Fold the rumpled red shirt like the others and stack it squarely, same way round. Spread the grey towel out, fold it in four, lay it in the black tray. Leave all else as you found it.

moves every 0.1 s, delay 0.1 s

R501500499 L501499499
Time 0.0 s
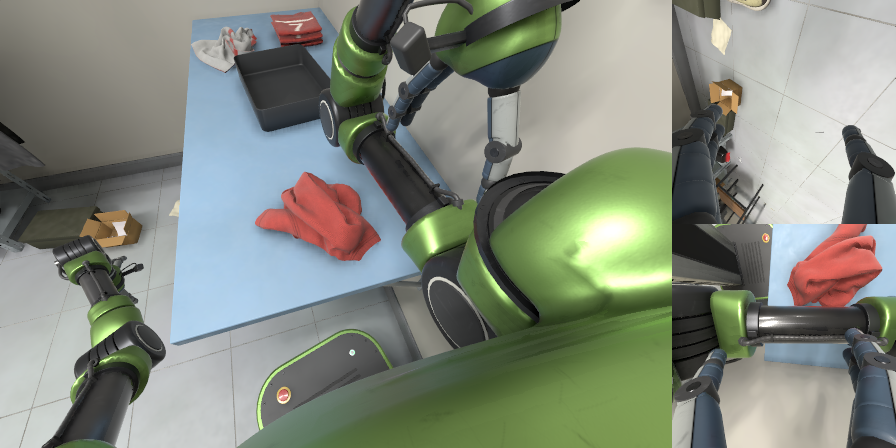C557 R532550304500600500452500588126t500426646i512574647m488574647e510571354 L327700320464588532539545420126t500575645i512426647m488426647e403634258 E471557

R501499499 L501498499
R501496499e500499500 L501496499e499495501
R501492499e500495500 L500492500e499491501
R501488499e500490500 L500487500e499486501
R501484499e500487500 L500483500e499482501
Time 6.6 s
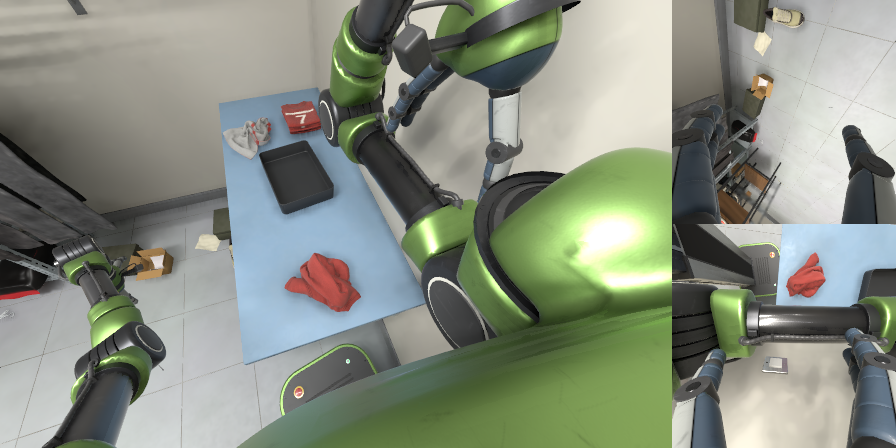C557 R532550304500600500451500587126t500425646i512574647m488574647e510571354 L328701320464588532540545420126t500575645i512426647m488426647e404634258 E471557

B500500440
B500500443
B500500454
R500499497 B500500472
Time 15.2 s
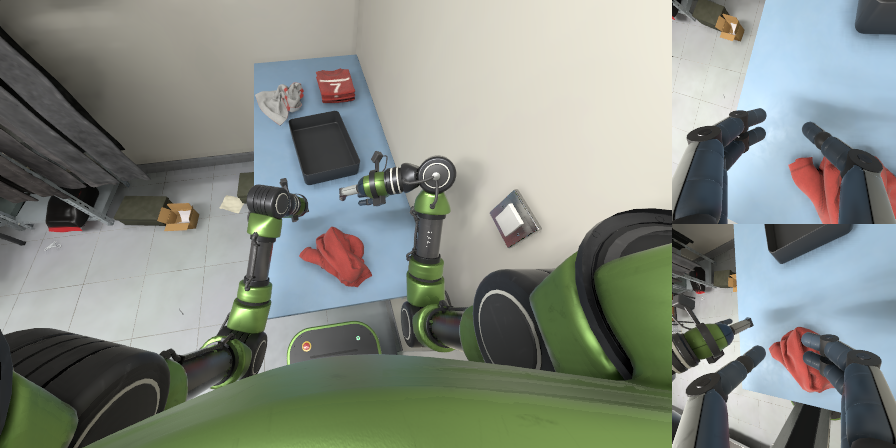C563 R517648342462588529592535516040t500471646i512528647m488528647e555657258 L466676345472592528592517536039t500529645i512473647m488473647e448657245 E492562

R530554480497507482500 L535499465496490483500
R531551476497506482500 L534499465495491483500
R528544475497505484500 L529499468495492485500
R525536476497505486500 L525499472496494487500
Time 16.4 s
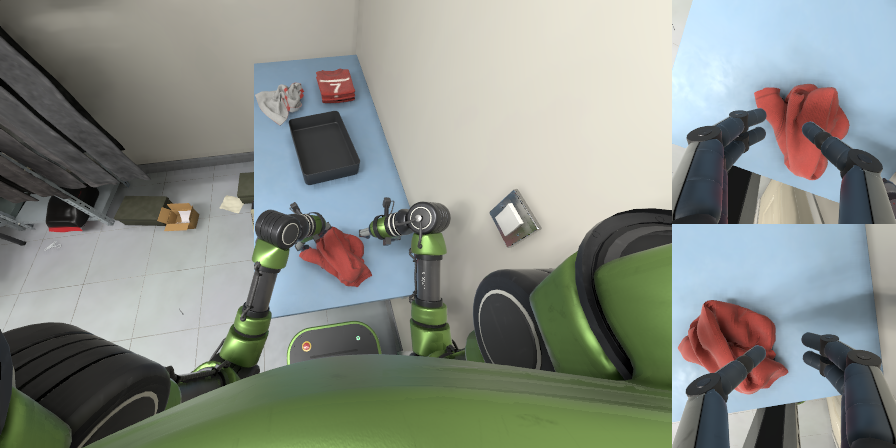C563 R535676329496597526600504503040t500471646i512528647m488528647e556656236 L485676327497599517586494551039t500529645i512473647m488473647e446657234 E492562

hold
R499499498 L500499498
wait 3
R499502496499500500500t500503500i500498500m500497500 L500502497500499500500t500496500i500503500m500503500
R499505494498499500500t500506498i500495499m500496499 L500506496499497499500t500493499i500506499m500506499
R498510490496498499500t500502500i500498500m500497500 L500510495498495499500t500498500i500503500m500503500
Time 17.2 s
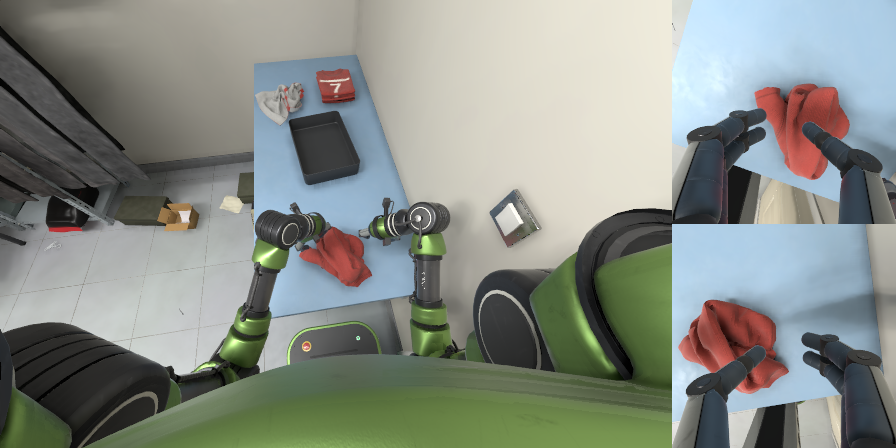C563 R534676329496597525600504503037t500472646i512527647m488527646e556656235 L485676326497599517585494552036t500527645i512474647m488474647e445657233 E492562

R497513486495498499500t500507498i500495499m500495499 L500514494497494499500t500492498i500507498m500507498
R495518482494497498500t500499501i500501501m500500501 L501518492496492499500t500501500i500499500m500499500
R495522479492497498500 L501522491495491498500t500502501
R494525477491496498500i500502500 L501525489495490498500i500497501m500497501
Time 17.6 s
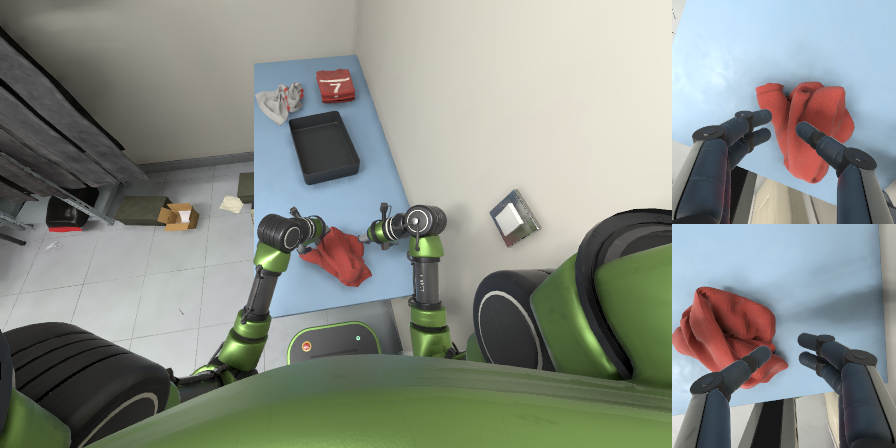C563 R533681325497598520600502505031t500476645i512524647m488524646e557655233 L485681324497599513581495558028t500523644i512478646m488478646e445657231 E492562

R494526476491496498500 L501526489494489498500
R494526476491496498500 L501526489494489498500
R494525476491497498500 L501525490494489498500
R494523479492497499500 L501523491495490498500
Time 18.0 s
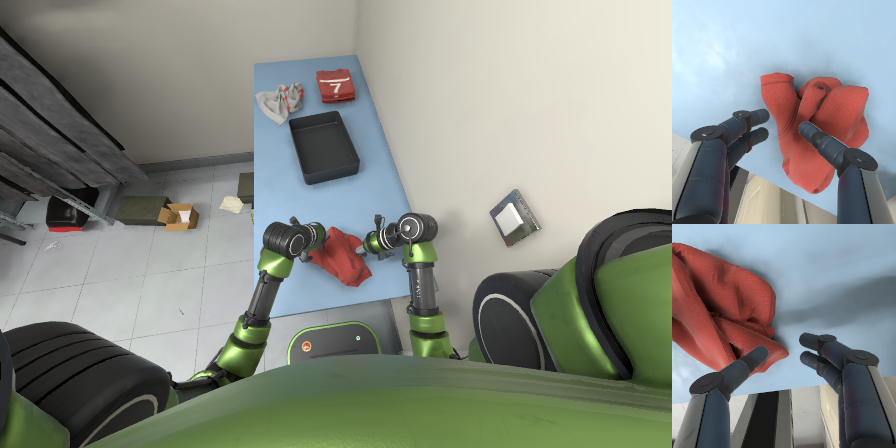C563 R532688318498599511600501509034t500474646i512525646m488525647e557655230 L485688322498600507575497567032t500525646i512476647m488476647e444657228 E492562

R495520481493497499500 L500520492496491499500
R496515485495498499500 L500516493497493499500
R497511488496498499500 L500512495498495499500
R498506493
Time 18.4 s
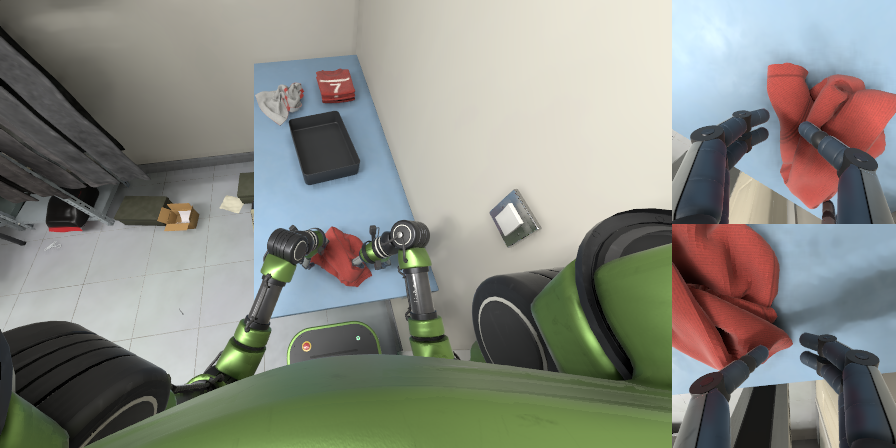C563 R530696311500600502599500512034t500474646i512525646m488525647e559654228 L485696319500600501567499575032t500525646i512476647m488476647e443657226 E492562

R499503496
hold
hold
hold
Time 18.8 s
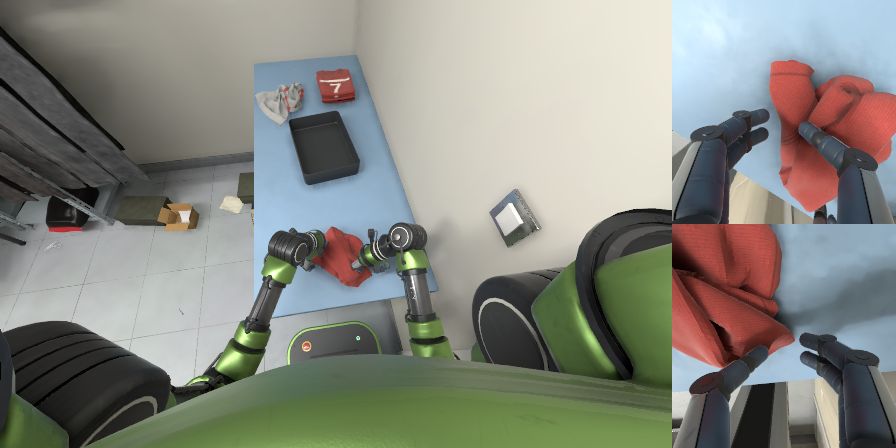C563 R530697310500600500599500513034t500474646i512525646m488525647e559654228 L485697318500600500565500576032t500525646i512476647m488476647e442657226 E492562

R500502500 L500502498
R499505501 L499505498
R498509502 L499510497
R497513502 L498513497
R497515502 L498515497
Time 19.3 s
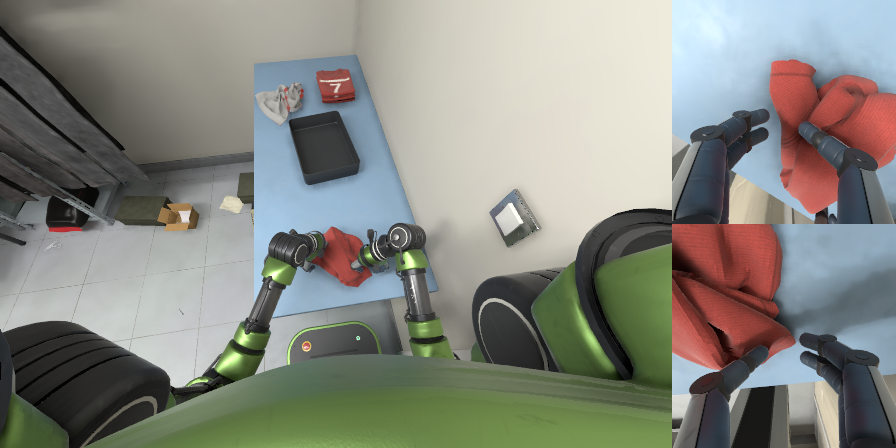C563 R529699310500600500599500513034t500474646i512525646m488525647e559654228 L485699318500600500565500576032t500525646i512476647m488476647e442656225 E492562

R497515502 L498514498
R498513502 L499513498
R498510502 L499510498
R499506501
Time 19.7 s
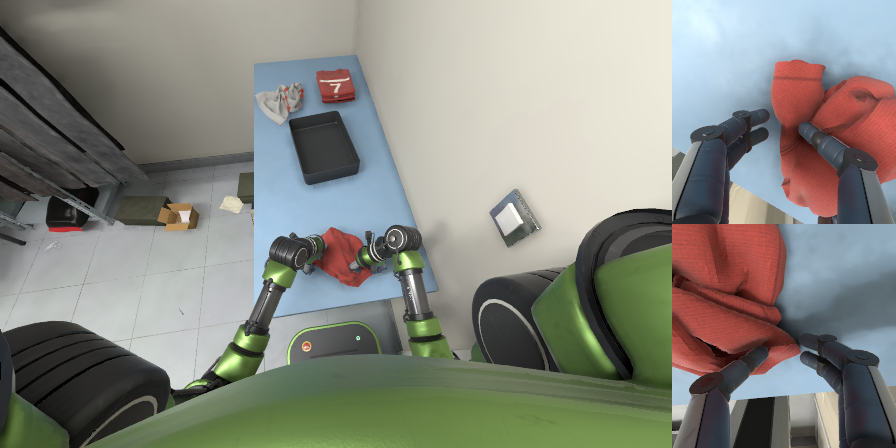C563 R528704312500600500599500513034t500474646i512525646m488525647e559654229 L485704317500600500565500576032t500525646i512476647m488476647e442656224 E492562

R500503500499500500500 L500503499
R500501499 L500501499499499500500
hold
hold
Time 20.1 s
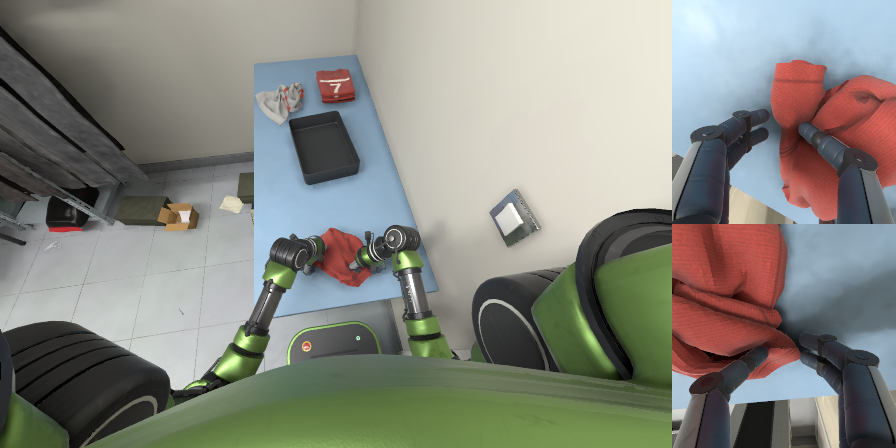C563 R528705312500600499599500513034t500474646i512525646m488525647e559654229 L485705317500600500565500576032t500525646i512476647m488476647e442656224 E492562

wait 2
R500500499
R500501499 L500501499
R500502499
R500503499
L500501499
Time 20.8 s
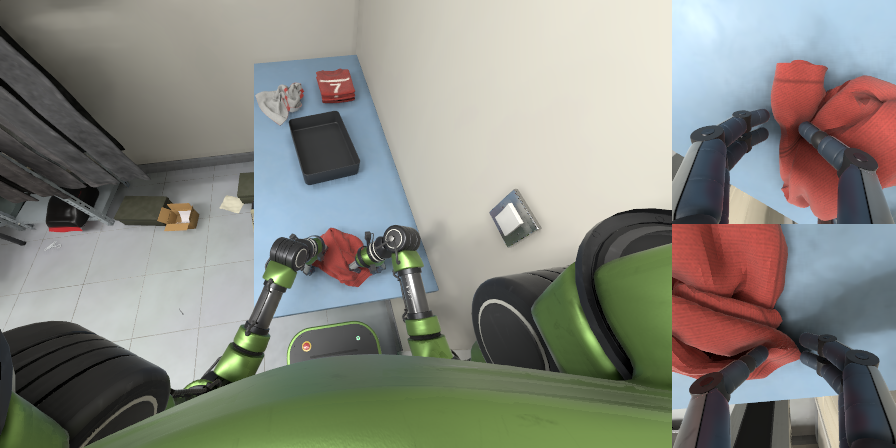C563 R528705312500600499599500513034t500474646i512525646m488525647e559654229 L485705317500600500565500576032t500525646i512476647m488476647e442656224 E492562

R500502500
R500502500
R500503500 L500501500
hold
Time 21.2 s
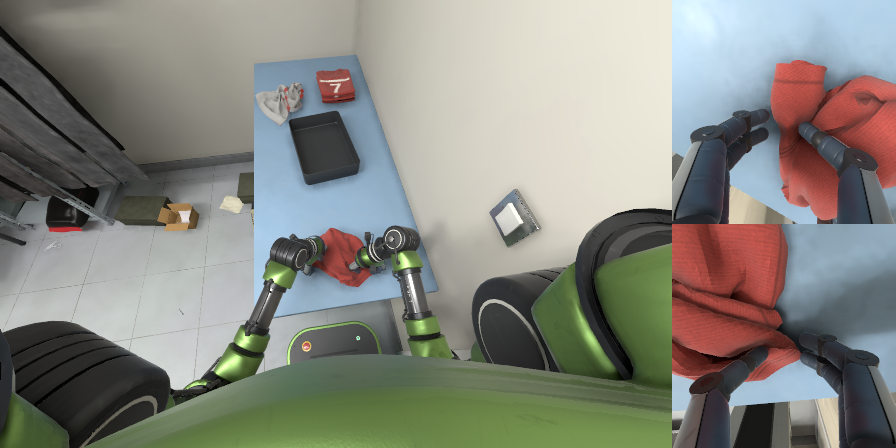C563 R528706312500600499599500513034t500474646i512525646m488525647e559654229 L485705317500600500565500576032t500525646i512476647m488476647e442656224 E492562

R500502499 L500501500t500500499
L500501499
hold
L500501499
Lt500500501
R500502499
hold
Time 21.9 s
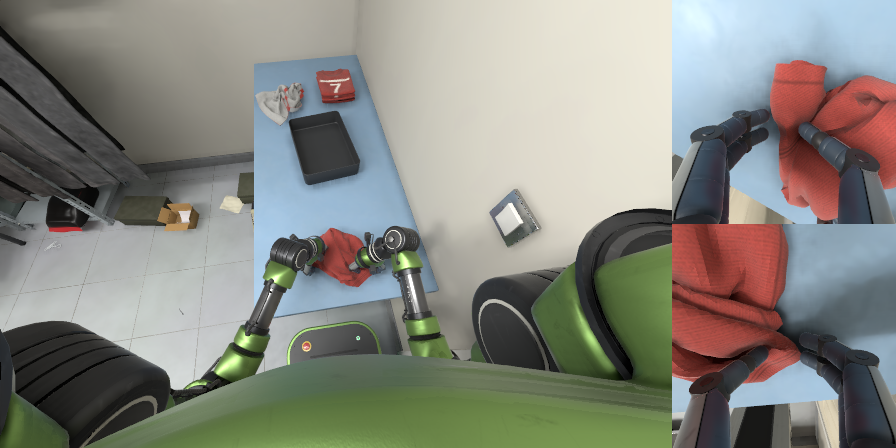C562 R528707312500600500599500513034t500474645i512525646m488525647e559654229 L485705317500600500565500576032t500525646i512476647m488476647e442656224 E492562

Lt500500501
Rt500499500
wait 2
Rt500504500i500496500m500494499 Lt500495500i500505500m500505500
hold
R501502499i500496501m500494500 Lt500494500i500505500m500505500
Rt500504500i500496500m500495500 Lt500495500i500505500m500505500
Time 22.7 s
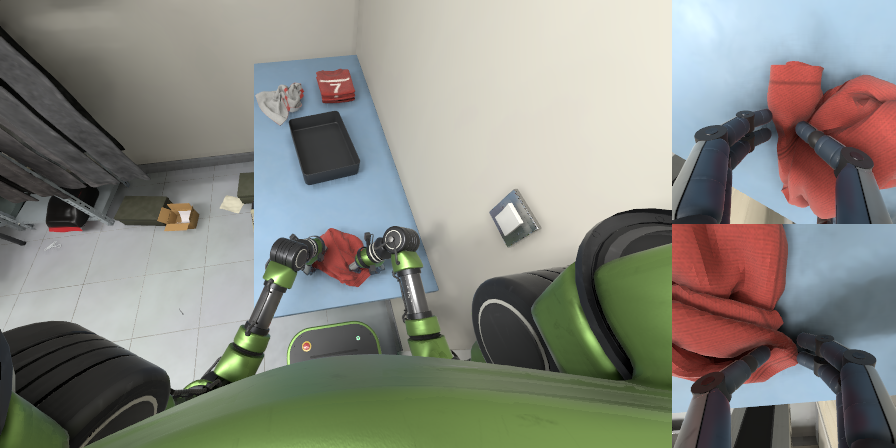C562 R528707312500600500599500513027t500477645i512522647m488520646e559654229 L485705317500600500565500576023t500520646i512480647m488480647e442656224 E492562

R501502499t500504500i500495500m500496500 L500501499t500495500i500505500m500505500
Ri500495500m500495500 L500502499t500495500i500505500m500505500
Rt500504500i500495500m500495500 Lt500495500i500505500m500505500
R500503499i500495500m500495500 Lt500495500i500505500m500505500
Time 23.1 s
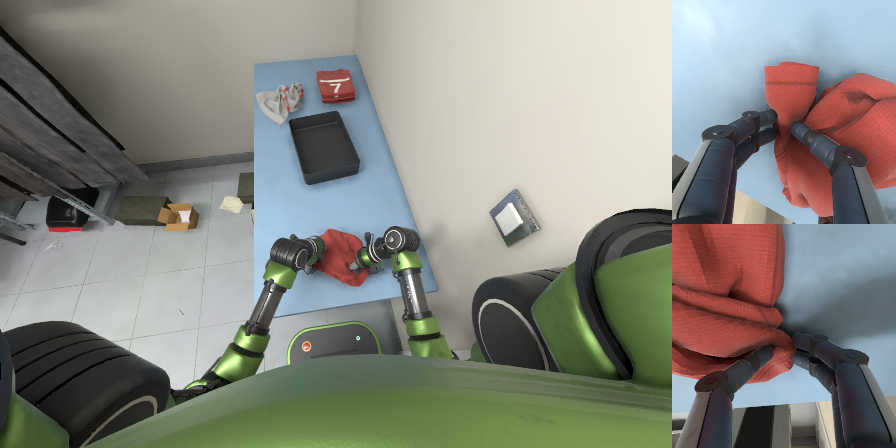C562 R528707312500600500599500513018t500480645i512517647m488515647e559654229 L485706317500600500565500576012t500515646i512486647m488486647e442656224 E492562

Rt500504501i500495500m500495500 Lt500495500i500505500m500505500
Ri500495500m500495500 Lt500495500i500505500m500505500
R501502499t500499501i500495500m500495500 L499502500t500494500i500505500m500505500
Rt500498500i500494500m500494500 Lt500494500i500506500m500506500
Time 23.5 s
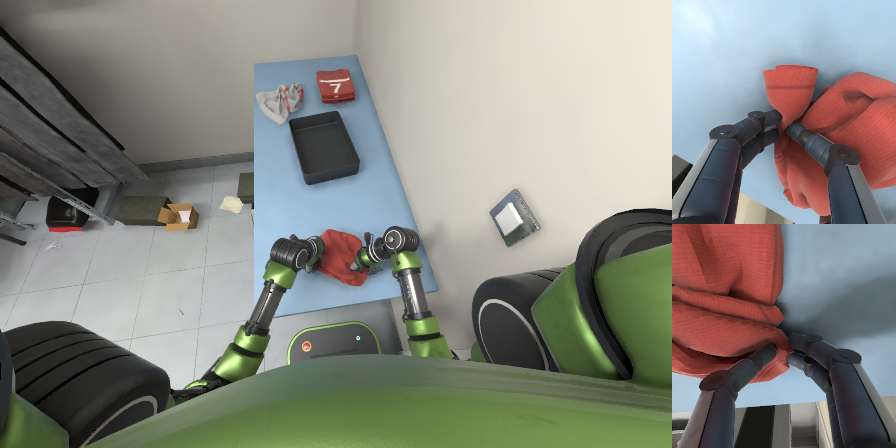C562 R528707312499600500599501513011t500483646i512511647m488510647e559654229 L485706317500600500565500576002t500510646i512490647m488491647e442656224 E492562

Ri500494500m500494500 Lt500498499i500506499m500506499
Ri500494499m500494499 Lt500499499i500507499m500507499
Ri500493499m500493499 Li500508499m500507499
Ri500494499 Lt500491497i500507497m500506497
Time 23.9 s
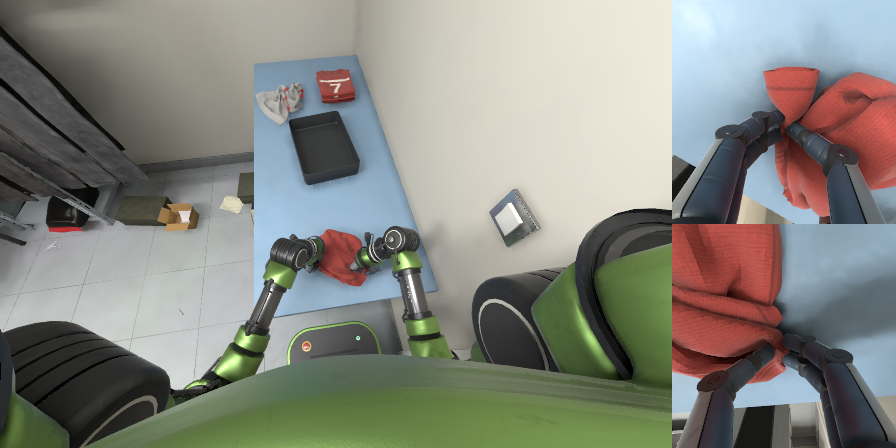C562 R528707312500600500599500513006t500481645i512505647m488504647e559654229 L485706317500600500565500576000t500511646i512494648m488494648e442656224 E492562

Ri500499499m500499499 Lt500479490i500515492m500515492
Rt500513495i500491495m500491495 L500502500t500470482i500523486m500523487
R500503499500500500500t500523489i500483490m500483490 Lt500469480i500525485m500524486
Rt500528485i500479488m500479487 Li500524486
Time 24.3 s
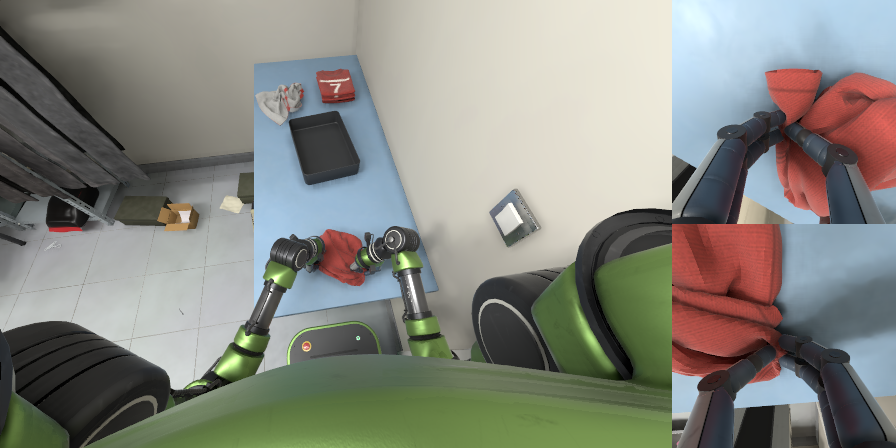C562 R528707312500600500599500513000t500485644i512501645m488500645e559654229 L485706317500600500565500576000t500508645i512495647m488495647e442656224 E492562

hold
Rt500524487
hold
R501502499 L500502499
hold
hold
R500503499
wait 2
R501502499
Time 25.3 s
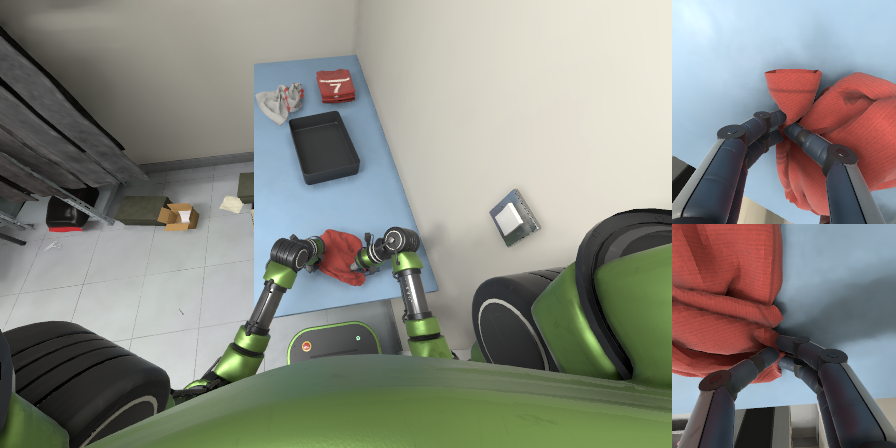C562 R528707312499600500599501513000t500486643i512500644m488499645e559654229 L485706318500600500565500576000t500508645i512495647m488495647e442656224 E492562

hold
hold
hold
R500503499
hold
hold
R501502499
hold
hold
L499502499
hold
hold
R500503499
hold
hold
R501502499
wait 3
R500499500500501499500 L500499500
R500495502 L500495500
R500488504500502499500 L499489501
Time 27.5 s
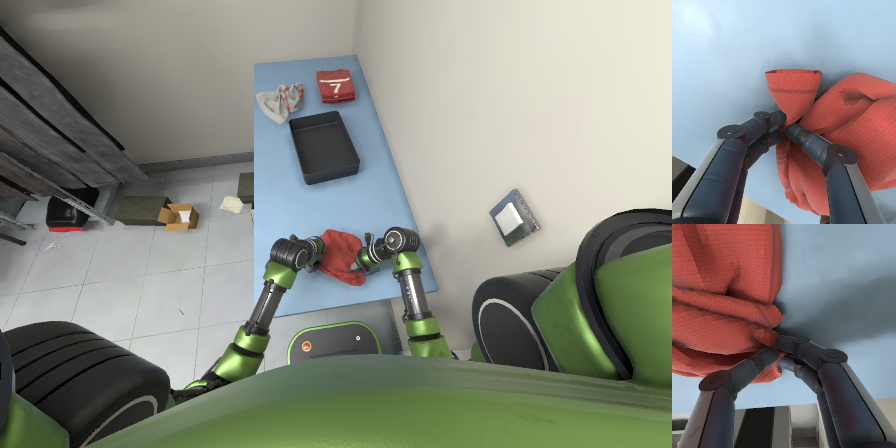C562 R528707312500600500599500513000t500487643i512500644m488499645e559654229 L485706317500600500565500576000t500508645i512495647m488495647e442656224 E492562

R501482507500503500500 L499483502
R501475510500504500500m500481489 L499477504
R500471512500505500500t500523488 L499472505501501501500
R500468515500505499500 L498470507
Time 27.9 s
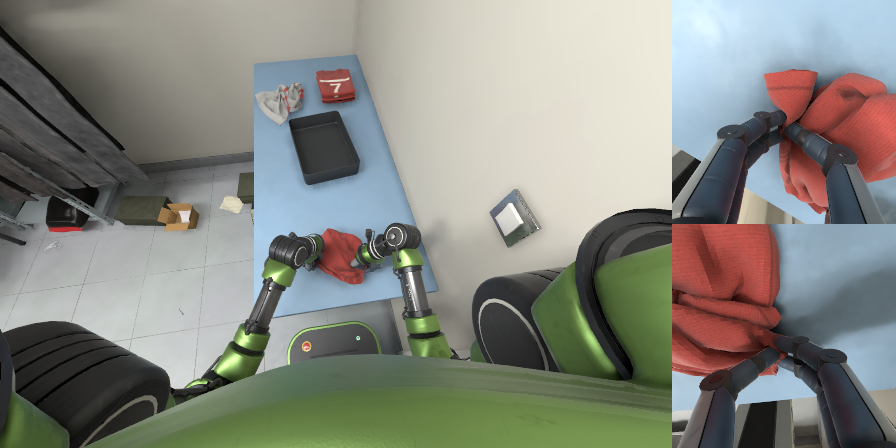C563 R528701314500600500600500509000t500487642i512499644m488499645e559655232 L484701318500600500565500576000t500508645i512495647m488495647e442656225 E492562

R500468516500505499500 L498470508
R500468518500506500500 L497470509
R500469519501507500500 L498470511
R500471522502508500500 L497472512501499500500
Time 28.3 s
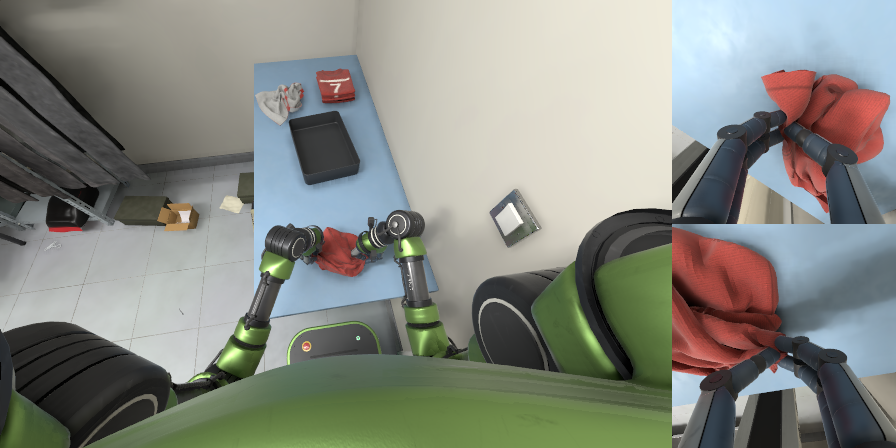C563 R528691320500600500600500503000t500488642i512499644m488499645e557656238 L484691321500600500565500576000t500508645i512495647m488495647e444657229 E492562

R500472523502509500500 L497473515502499500500
R500474525502509501500 L496475517502499501500
R500475526503509501500 L496475519503499501500
R500477527503509501500 L496476521
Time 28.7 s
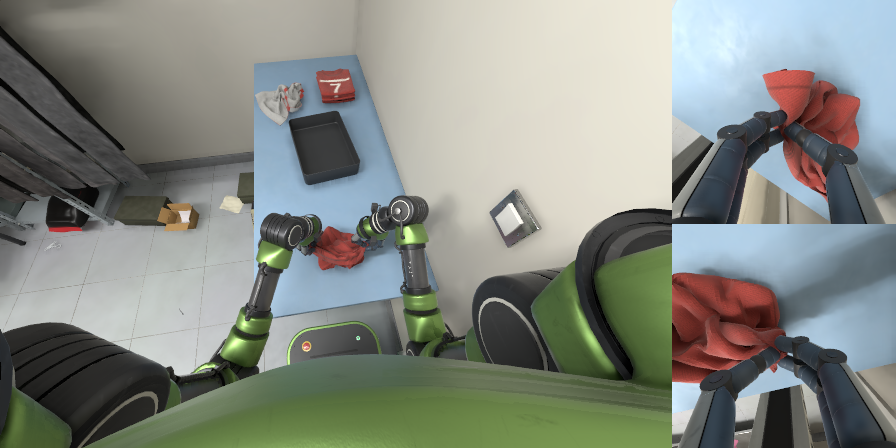C563 R528683326500600501600500495000t500488642i512499644m488499645e557657244 L483683325499600502565499576000t500508645i512495647m488495647e446657234 E492562

R500477528503509501500 L496477522503499500500
R500478528503509501500 L496478523503499500500
R500478528503509501500 L496478524
R500479528503509500500 L496478524503499501500
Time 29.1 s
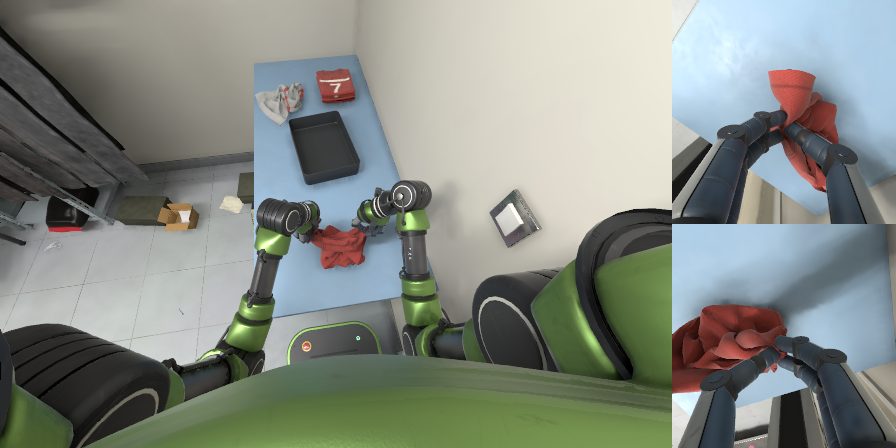C563 R528676336499600505599502485000t500488642i512499644m488499645e555657253 L481676332499600505564497577000t500508645i512495647m488495647e448657241 E492562

R499478529503509500500 L496478524
R499478529503509500500 L495478524503499501500
R498477528503509501500 L495477524503499500500
R498477527503509502500 L496477524504498500500
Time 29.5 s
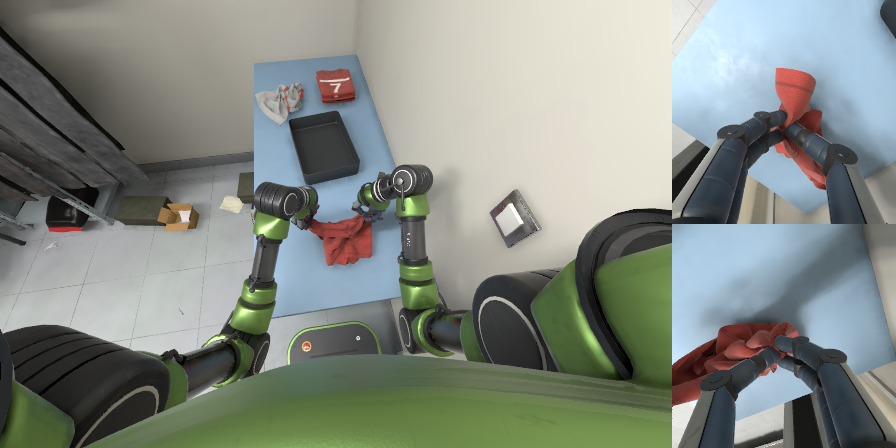C563 R528668346499600508596503474000t500488642i512499644m488499645e554656264 L480668342498600508563495577000t500508645i512495647m488495647e451656252 E492562

R498477527503508502500 L496477523504498500500
R498477527503508502500 L496477523504498500500
R497477528504508501500 L496477524504498500500
R497477528504508501500 L496477525504497500500
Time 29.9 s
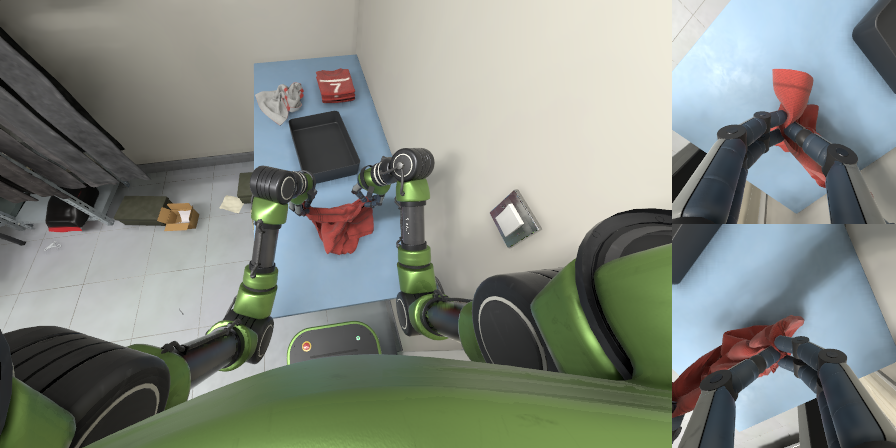C563 R527661355498599511593506465000t500488642i512499644m488499645e553654273 L479661349498599512561492579000t500508645i512495647m488495647e452654260 E492562

R497478528504508501500 L496477525
R497477527504508502500 L496477525503497500500
R496477527503509502500 L496477525504498500500
R496477527503509502500 L496478525504498500500
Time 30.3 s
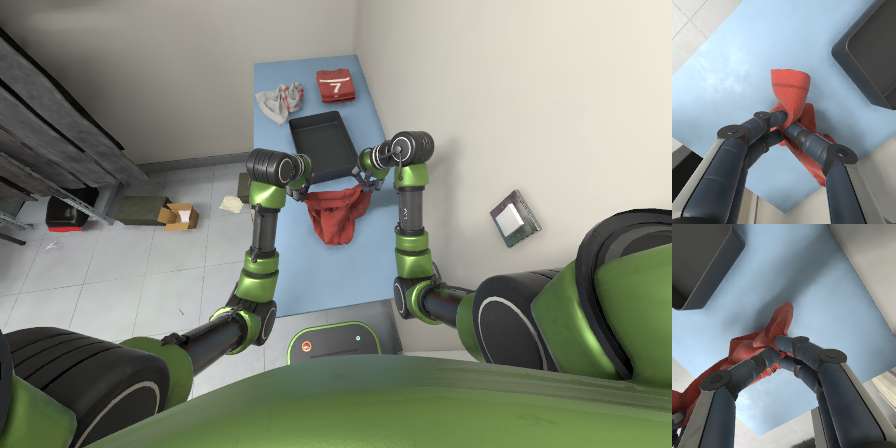C563 R526654365498599515590509457000t500488642i512499644m488499645e552652281 L477654358498599515559489580000t500508645i512495647m488495647e454651268 E492562

R496478527503508502500 L496478525504498500500
R497480525504507502500 L496480523504498500500
R497483521503506501500 L497482520503498500500
R497486516503505501500 L498486515503498501500
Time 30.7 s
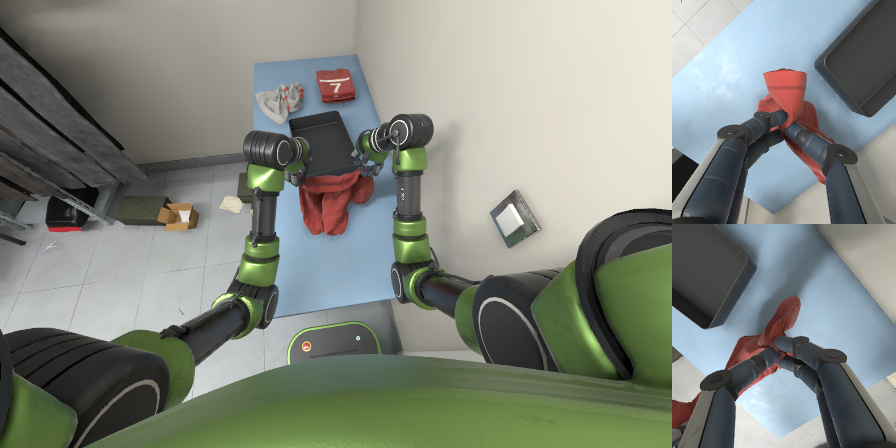C563 R525647374497598518585512449000t500488642i512499644m488499645e551649289 L476647366497598519557486581000t500508645i512495647m488495647e454648275 E492562

R498490511502504501500 L498489511
R498493507 L499493506
hold
hold
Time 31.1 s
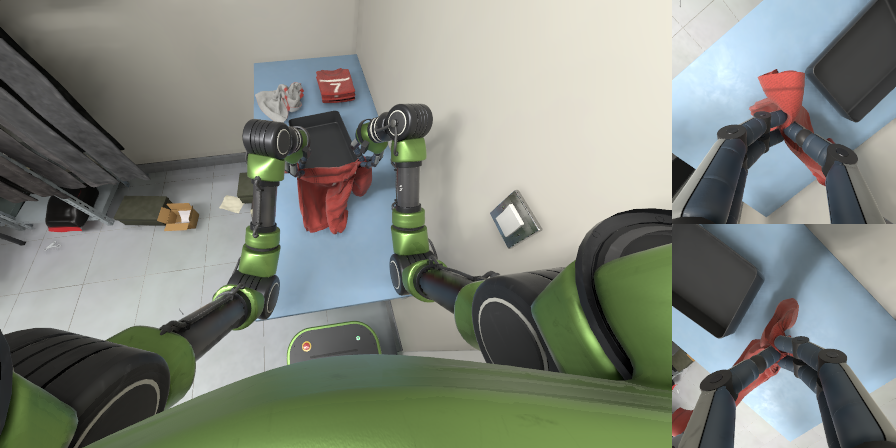C563 R525644378497598520583514446000t500488642i512499644m488499645e550648291 L476644370496598521556485581000t500508645i512495647m488495647e455646278 E492562

hold
hold
hold
hold
